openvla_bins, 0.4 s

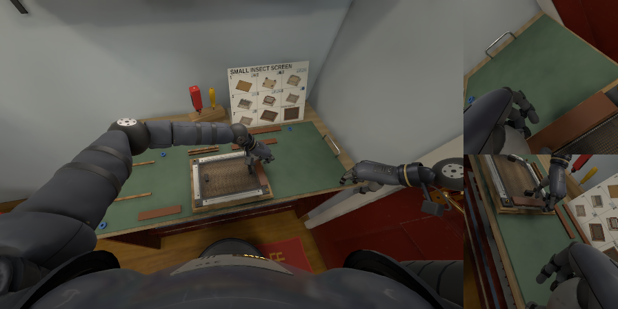R 406 112 530, 0 58 82, -78 -51 36, 14, tips 15 26 124, 16 68 125, 6 43 74, -10 40 66, -21 39 60. L 122 44 690, -2 60 80, -98 13 -12, 20, tips 17 -22 107, 17 -72 108, 6 -43 73, -10 -40 63, -22 -40 57. Base. Head 0 55. Camera 1455, 0 -57 -82

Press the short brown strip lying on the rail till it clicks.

128 128 128 128 128 128 39 128 128 128 128 128 128 128 128 128 128 128 128 128 128 128 144 141 124 135 128 124 55 128 128 128 128 128 128 128 128 128 128 128 129 129 128 129 128 128 128 128 128
